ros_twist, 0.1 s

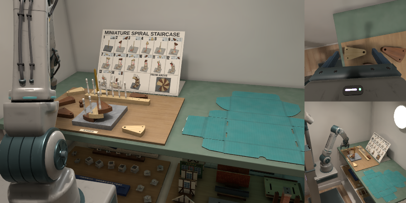R 457 296 60, 5 40 -92, 99 -15 -1, 104. Camera -319 -362 511, 87 22 -44, 23 -97 -3

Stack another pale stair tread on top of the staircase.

twist: {linear: {x: -0.003, y: 0.002, z: -0.007}, angular: {x: 0.00, y: 0.00, z: 0.00}}
gripper: {position: 0.104}
